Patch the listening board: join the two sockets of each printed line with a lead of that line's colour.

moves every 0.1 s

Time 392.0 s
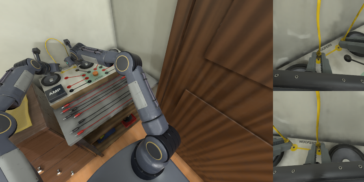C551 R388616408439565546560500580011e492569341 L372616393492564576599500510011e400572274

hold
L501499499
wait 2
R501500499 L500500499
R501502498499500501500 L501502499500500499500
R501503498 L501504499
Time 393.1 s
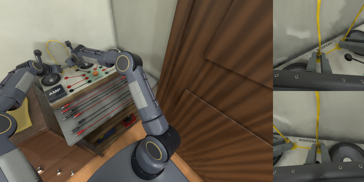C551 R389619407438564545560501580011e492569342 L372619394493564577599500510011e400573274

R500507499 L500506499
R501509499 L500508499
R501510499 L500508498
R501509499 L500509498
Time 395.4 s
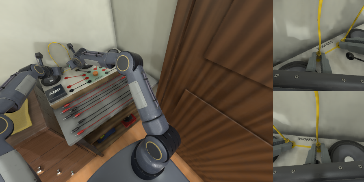C551 R389621408437562546560501580011e493569342 L372621394492561579599499510011e398573273

hold
R500498500501500501500
hold
hold
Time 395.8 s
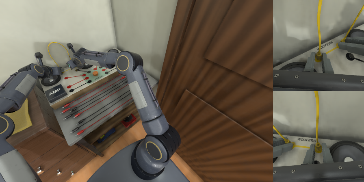C551 R389621408437562547560501580017e493569342 L372621394492561579599499510017e399573273

R505495496 L501496494
R513488490500500499500 L501490486
R520484487500498496500 L503485480497502502500
R524485487501494490500 L505486478491505504500
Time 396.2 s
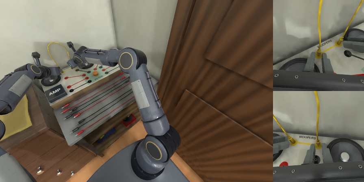C551 R393617405438563546559499581017e497564340 L373618389493562578600500509017e398568268

R530489489501489483500 L508489474484507506500
R538493490500486477500 L511491468479509508500
R546495491501484474500 L515493463477511509500
R550498491501483473500 L518496461475512510500
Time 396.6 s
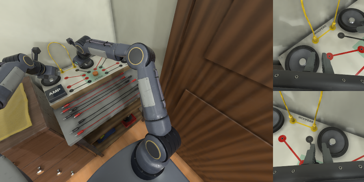C551 R409614400452580536539482590017e505560340 L377614376494581558599512494017e403561266

R550499493501484472500 L518499461475512510500
R551499493501483471500 L519498460474512510500
R550498492501483472500 L519499460474512510500
R551498492501483472500 L519498460474512510500
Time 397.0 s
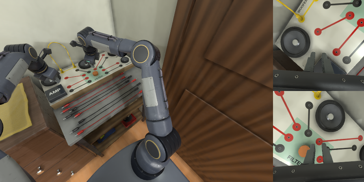C551 R431613397480594529506472596017e509557338 L385613359488596527593520470017e410557267

R551499492501483471500 L518499460474512510500
R551499492502483471500 L519499460474512510500
R551499493502483471500 L519500460474512510500
R551499492501484471500 L519501460474512510500
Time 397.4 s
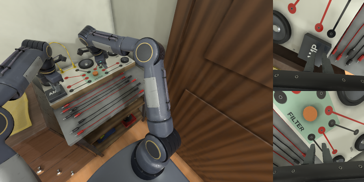C551 R452613394512595530469475592017e511553334 L393613343475597493583518447017e418554268

R548505493501484472500e508494496 L517508462474512510500
R544513493501484473500 L515516466475512510500
R536520494501486476500 L512521474478510509500
R525521495501488480500 L508522482482508507500
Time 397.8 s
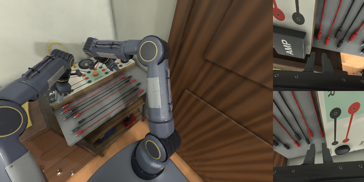C551 R471618392540584537442491581017e514550333 L399619329458584466570507429017e425554271

R516523497501491485500 L505522487487506505500
R511523498501495492500 L503521492493504503500
R507519497500498497500 L502517495497502501500
R503511498500500499500 L501510497
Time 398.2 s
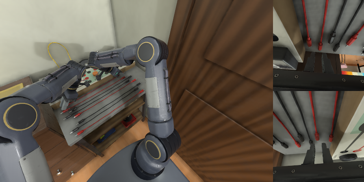C551 R476627391548577542434500575017e513552334 L400627325451577459565501424017e427557275

R500504499
R500501499 L500501499
hold
hold
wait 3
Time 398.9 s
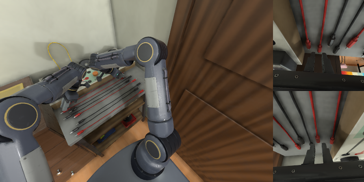C551 R477629391548577542435500576017e513552334 L400629325451577458565500424017e427557275

hold
hold
R499505498 L500505498
R499510497 L500511498500499500500
R499511498500500499500 L500512498
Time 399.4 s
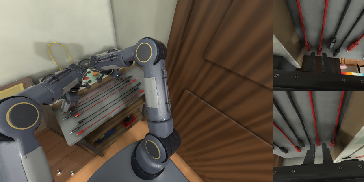C551 R476632390548577542435500576017e512553335 L400632325452577458566500425017e427557276

R500509498 L501510499
hold
R500501499 L500501499
hold
R500499499500500500483 L500500499500500500483
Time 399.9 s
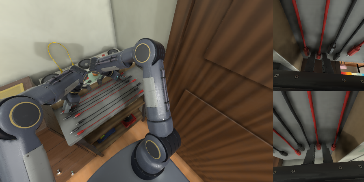C551 R476634390549577542435501576017e511554336 L401634325452577458566500425017e427558277

R500499499
hold
hold
hold
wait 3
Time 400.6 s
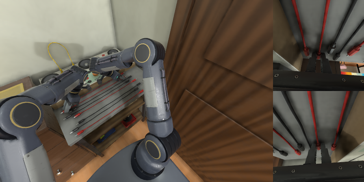C551 R476634390549577542435501576011e511554336 L401634325452577458566500425011e427559277

R499489498500501502500 L502489500502499500500
R497479497500503505500 L503477502504498499500
R496471495501507511500 L505469503510495497500
R494468496502512517500 L506467505516491495500
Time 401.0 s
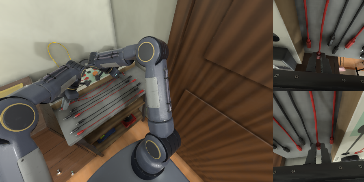C551 R475627389544580540439495579011e514551333 L402626326455581462569504428011e427555273

R490464502502516522500 L508464513520488494500
R485462509501518526500 L510463523523487493500
R480470520501519527500 L512472534525486493500
R476480529502519526500e502509511 L514483540525486493500
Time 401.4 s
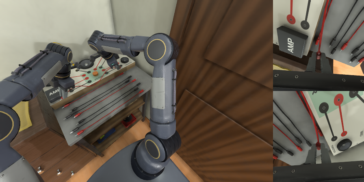C550 R469612394522592533467475591011e520548331 L406612336469594484582518446011e425550267

R474490533502518526500 L514492544525487493500
R475495536502519527500 L514496546525487493500
R475498536503519527500 L514498546525487493500
R475499536503518526500 L514499546525487492500
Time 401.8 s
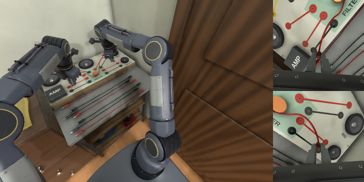C551 R458610409494594533506468594011e519553337 L412610355479597514593524472011e426551268

R474498536503518527500 L514498546526486492500
R474498537502519527500 L514498546526486493500
R474498536502519527500 L514498545525487493500
R474498536503518527500 L514499546525487493500
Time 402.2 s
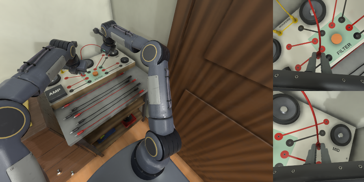C551 R447609426468585541545475586011e517560343 L419609376484588546598518501011e427552271

R474499535503518526500 L514499545524487493500
R477501532502517524500 L513501541523488494500
R480504527502515521500 L511503535520490495500
R484506521502511516500 L509507527515492496500
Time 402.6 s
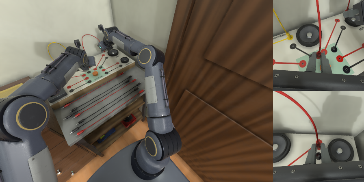C551 R437610440452569554571494571011e514567347 L424610394481570568597504523011e434556276

R487512515502506509500 L507512520509495498500
R490516511501503504500 L506517516505498499500
R493513506 L502514509502499500500
R497506500 L500507502
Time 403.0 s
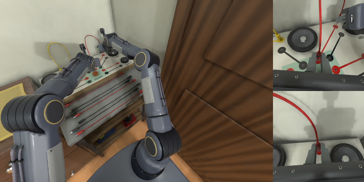C551 R433616446450565557575500566011e511573350 L426616402479565573596500528011e439561281

hold
R501499498
hold
hold
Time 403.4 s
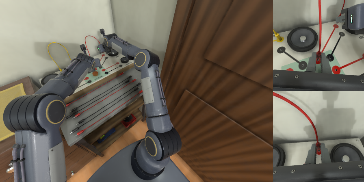C551 R433616446450565558575500566011e511573350 L426616402479564573596500528011e439561282

R499499498500500501500 L500500498
R499501498 L500501498
R499503498 L500503498
R500504498499500500500 L500505498
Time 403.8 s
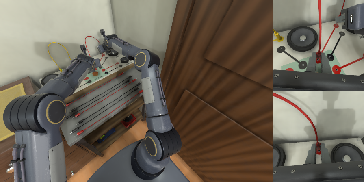C551 R432617446449564557575500566011e511573351 L426617402479564573596500528011e439561282

R500505499 L500505498
R500505499 L501504499
R500505498 L500505499
R500506498 L500506498
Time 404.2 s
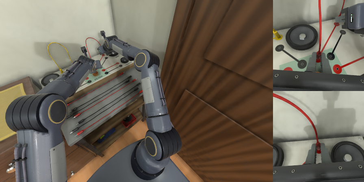C551 R433619446449564557575501566011e511574351 L426619402479564574596500528011e439562282

R500506498 L500507498
R500506498 L500507498
R500508498 L500508498
R500510498 L500510498
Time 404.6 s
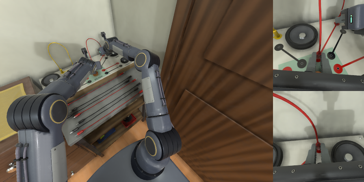C550 R433621446449563558575501566011e511574352 L426621402479563574596500528011e440562283

R500511498 L500512498
R500511498 L500513498
R500512498 L500512497
R500515498e501508504 L500515497
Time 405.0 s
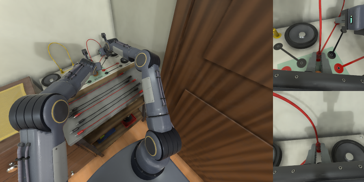C550 R432622447448563558575501566011e512574352 L426622402479562575596500528011e440562283

R500517497 L500517497
R500520497 L501520497497500499500
R501522497 L501522497
R500500500499500500500 L500500500499500500500
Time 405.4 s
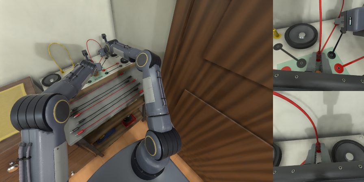C550 R432622447448561560575500566011e513575353 L426622403479561577596499527011e441562284

R500500500499500499500
hold
hold
R500500500
hold
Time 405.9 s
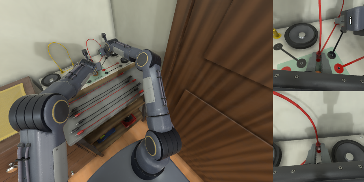C551 R433622446448561559575501566011e513574352 L426622402478562576596500528011e441562282

hold
R500498500 L500499500
L500498500
hold
hold
R500498500501500500510 L500498500501500500510
R500498500501500500506 L500498500501500500506
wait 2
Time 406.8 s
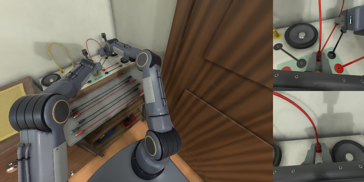C551 R433622446448562559575500566015e513574352 L426622402478562575596500528011e441562282

hold
hold
R502495495500500500500 L500496494
R508489489 L503489485500500500500
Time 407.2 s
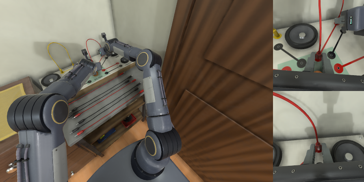C551 R433621445448562559575501566017e513573351 L427621400478562576596500528017e441561281

R514484483500498496500 L504483477497502501500
R517484480500493490500 L503483473491505503500
R518488477499488484500 L499488469485508504500
R522492472498485478500 L494493462479511505500
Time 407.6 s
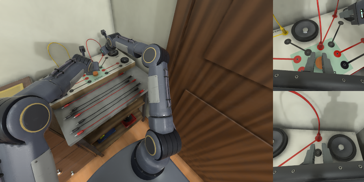C551 R440615438451569554568491573017e519565347 L428615391481570569598506521017e437553274

R525494466498483474500 L490495455476513507500
R527496463498481472500 L488497453475514507500
R529498463498481472500 L488498451474514508500
R528499463498481472500 L487499451473514508500
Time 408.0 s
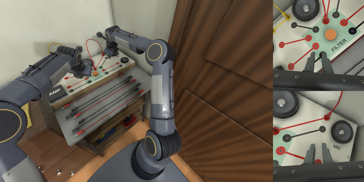C551 R453614421473588540534470589017e522558341 L422614368483590539597522492017e428550268

R528498462498481471500 L487499451473514508500
R528498463498481472500 L487499452474513507500
R528498463498481472500 L487498452474513507500
R529498462498481471500 L487498451473514508500
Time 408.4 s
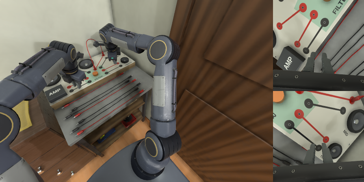C551 R465613406501594533493467594017e523552335 L417613348478597507590523463017e427549266

R529499462498481471500e502489488 L486499451473514508500
R528500463498481472500 L487500451474514508500
R528504464498481472500 L487503452474514508500
R526512466499481472500 L488511454474514508500
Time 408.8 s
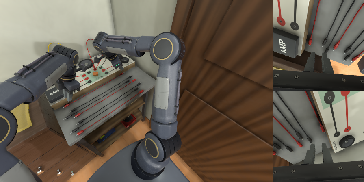C551 R477615391529589535455480587017e524547329 L411614328465591477577514438017e427547265

R521519472499483474500 L489518461476512507500
R515522479498485478500 L493522472480510506500
R510522487498489483500 L496523482485508505500
R507523491499494490500 L498524487491505503500
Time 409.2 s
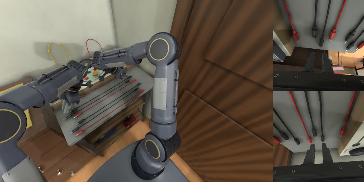C551 R483625383547578541435498576017e521546328 L408624317453578459567501425017e429549268

R504520493500497495500 L498521491495502501500
R502512496 L499513495
R500505499 L500506498
R500501499
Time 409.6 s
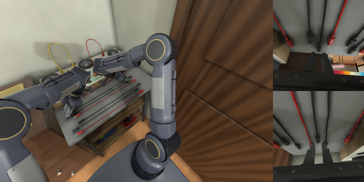C551 R484630382548577542434500575017e520548330 L408629316452577457566499425017e429551270

hold
hold
R499505499 L500505500501501501500
R499511498 L501511500
R500511498 L501512499
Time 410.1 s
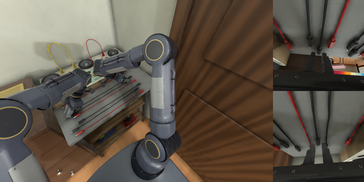C551 R484632382548577542434500575017e519548331 L408632316451577458565501424017e429552270

R500508499 L500509499
R500504499 L500505499
hold
hold
